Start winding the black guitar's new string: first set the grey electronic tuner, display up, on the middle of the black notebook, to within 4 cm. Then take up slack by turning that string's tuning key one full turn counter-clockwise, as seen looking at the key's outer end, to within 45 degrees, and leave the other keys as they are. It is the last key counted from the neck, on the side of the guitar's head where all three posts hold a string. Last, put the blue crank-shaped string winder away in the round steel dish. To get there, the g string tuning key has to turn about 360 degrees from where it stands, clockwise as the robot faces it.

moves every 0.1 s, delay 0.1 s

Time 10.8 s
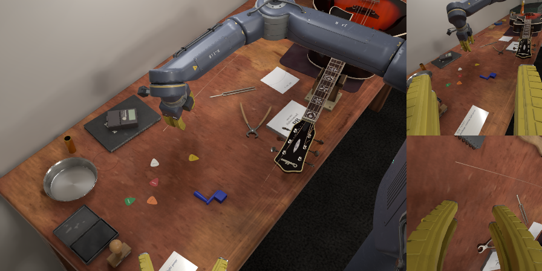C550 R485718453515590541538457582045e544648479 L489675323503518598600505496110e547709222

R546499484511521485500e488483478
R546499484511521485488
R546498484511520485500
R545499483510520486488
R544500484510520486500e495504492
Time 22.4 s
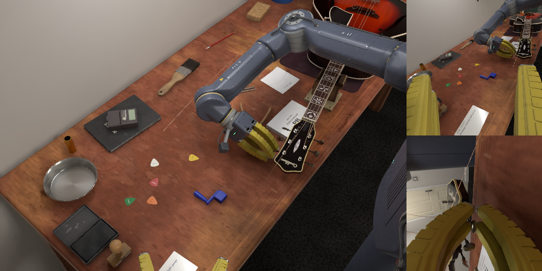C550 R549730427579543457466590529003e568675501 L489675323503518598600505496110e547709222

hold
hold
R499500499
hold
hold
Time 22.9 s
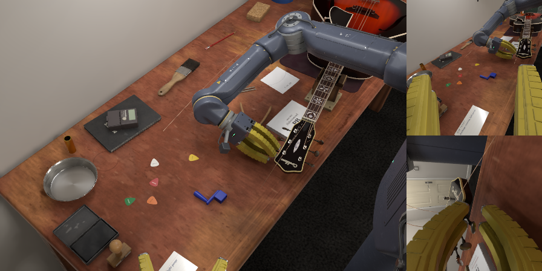C550 R549730427581541458464591519016e567675499 L489675323503518598600505496110e547709222

R500500500
hold
hold
R492498504501500502500
R483496509502500504500 L500501501500500500497
R478491511503500505500 L502506508497502501500
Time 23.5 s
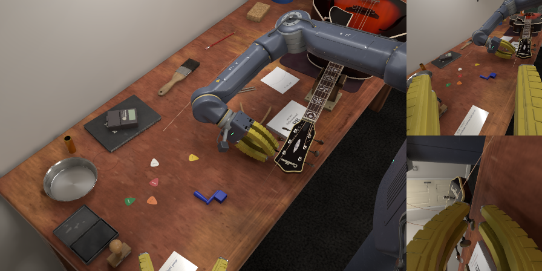C550 R547730428580543458462590521016e566675499 L489675323503518598600505496110e547709222

R477485513503501505500 L505512517494504502490
R475477519504502507500 L507518527490506503500
R475473525507505509509 L509524535487508504482
R480476532509511511500 L511528540485509505500
R487481537511517511518 L511531543485509505473e461493523
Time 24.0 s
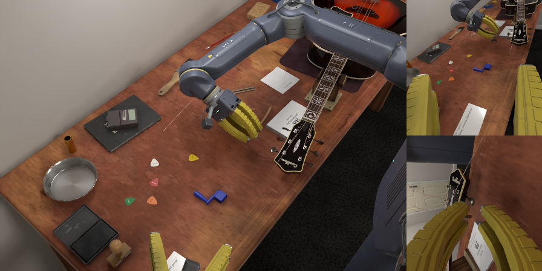C550 R534719438571557458453582532016e564662500 L492684337512534593598508484108e539703223

R491484540512520511500 L512531544484510505500e459499532
R491485540512521512516 L512531544484510505483e457500539
R491485541512520512500 L511531543484509506500e458500543
R491485541511520512507 L511531544483509506490e459500549
R491485541511520512500 L511530544483510505500
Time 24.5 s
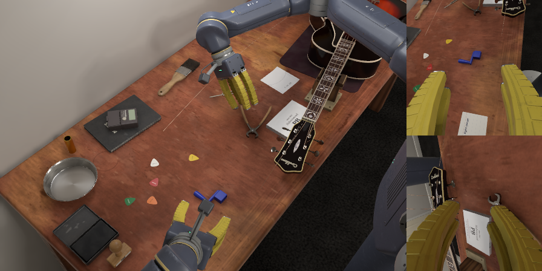C550 R528710460538579453455561566048e585653515 L499702361523561576593510463074e517702241

R492485541512520511508 L511530543484510505489
R491484542512520512500 L511531543484510506500
R491485542512520512508 L511530542484509506490
R492485542512520512500 L511527540485509505500
R491484541512520512508 L509524535487508504495
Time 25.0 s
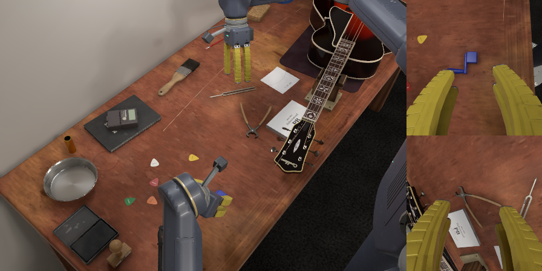C550 R523702484502593464475535590070e605648522 L505718385528583548583504445053e497700272

R491484542512520512500 L506518526490506503500
R491484542512520512507 L504512517494504503500
R492485539511519511500 L502506508497501502500e498501514
R493487535510516510503
R494490527508512507500 L501500500500500500500
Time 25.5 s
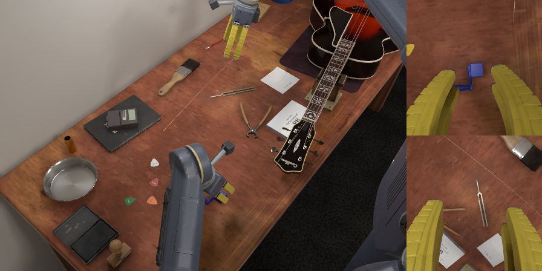C550 R519693506473596489505513599088e619646525 L507726395527590534578500438050e491697292

R497493518506509505500 L501500500
R498497508
hold
R500500500500500500500
R500500500
L500501500
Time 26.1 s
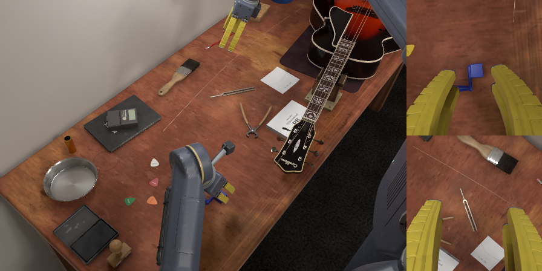C550 R517691512466594499515506599089e622645526 L507726395527590534578500438050e491697292

L503509503
L506517507
L507521509
L507521509
L508520509500501500500
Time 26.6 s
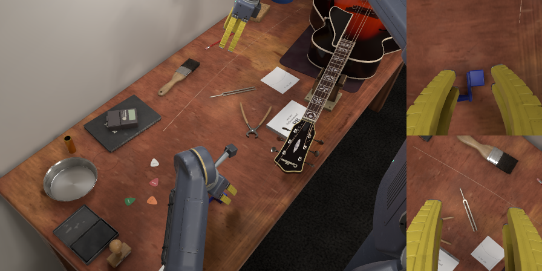C550 R517691512467594499515506599089e622645526 L510733398527590534578500438050e493701294

L507517508
L504510504
hold
L499500500
L499500500500500500474
L500500500
hold
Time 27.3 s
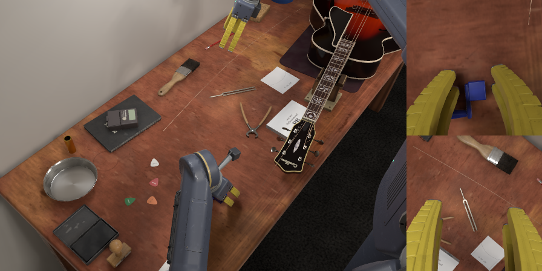C550 R517691512466594499515506599089e622645526 L512739401528590534577500437050e494705296

hold
hold
hold
hold
hold
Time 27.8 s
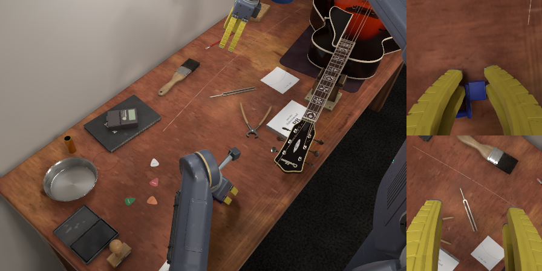C550 R517691512466594499515506599089e622645526 L512739401528590534577500437030e494705296

L500500500500500500494
hold
hold
hold
hold
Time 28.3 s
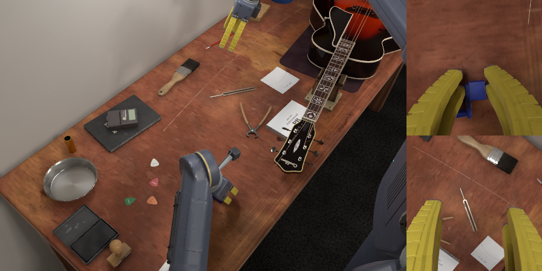C550 R517691512467594499515506599089e622645526 L512739401528590534577500437030e494705296

hold
L499490500500498500500
L497477500500496500500
L491463501500495500500e491485504
L484455502500492500500
L470459504500486499500
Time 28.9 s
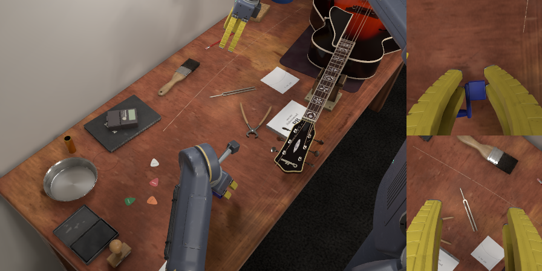C550 R517691512466594499515506599089e622645526 L510730401526590536581500441030e492701297

L457468505500481499500
L447482506500478500500
L443493506500478501500e498495502
L441499507500478501500e499499505
L440501507500478501500e499497508
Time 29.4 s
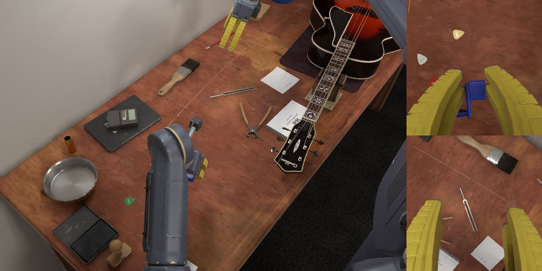C550 R517691512467594499515506599089e622645526 L487715403513590542596499472030e488692298

L439501507500478501500e498496510
L439501507500477502500e498495513
L440500506500477502500e497494516
L440500507500478502500e497491519
L440501507500478501500e495484520
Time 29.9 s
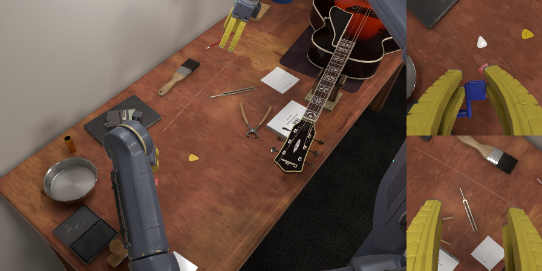C550 R517691512467594499515506599089e622645526 L454715407495590544599499513030e487689305

L440501507500478501500e495480523
L440501506500478502500e495477526
L441502506500478502500e496475531
L447507506500482502500e499479534
L455513505500486502500
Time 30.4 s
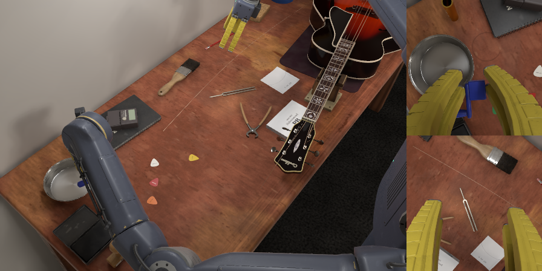C550 R517691512467594499515506599089e622645526 L421715410479590538586499551030e484677319

L467515504500491502500
L479514503499495502500
L490508501
hold
L500501500500500500500
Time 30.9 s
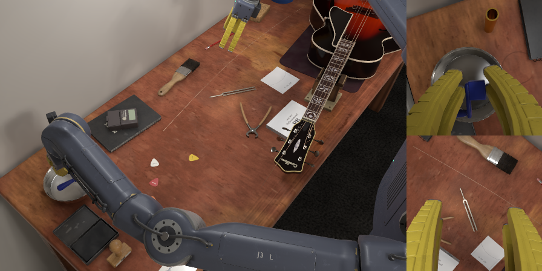C550 R517691512467594499515506599089e622645526 L405721412472590534577500564030e486673334

hold
hold
L499511502
L497521504
L497526504
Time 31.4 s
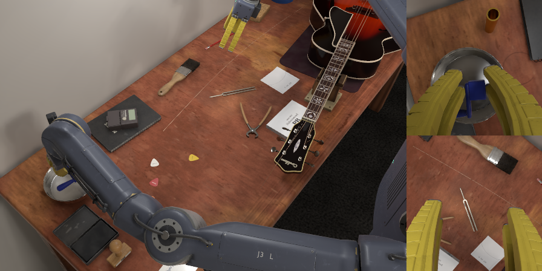C550 R517691512466594499515506599089e622645526 L405723412472590534577500564030e486673335

L499524501
L500520499
L500514500500500500513
L500507501
hold
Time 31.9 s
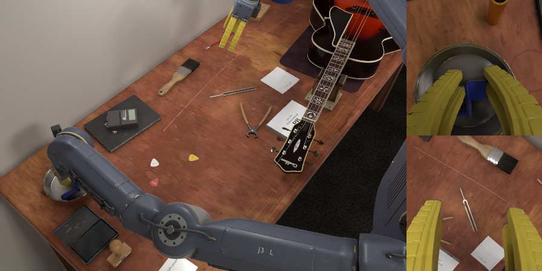C550 R517691512467594499515506599089e622645526 L404735413472590534577500564030e489678340

hold
hold
hold
hold
hold
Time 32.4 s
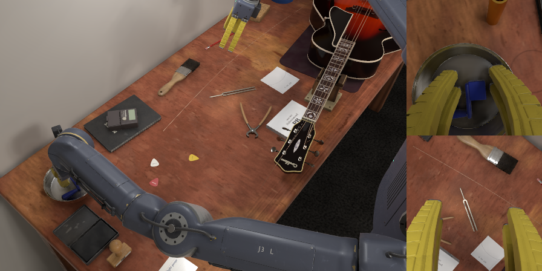C550 R517691512466594499515506599089e622645526 L404736413472590534577500564044e489678340

L501490500
L502478499
L503465497
L507457495500500500519
L517457490
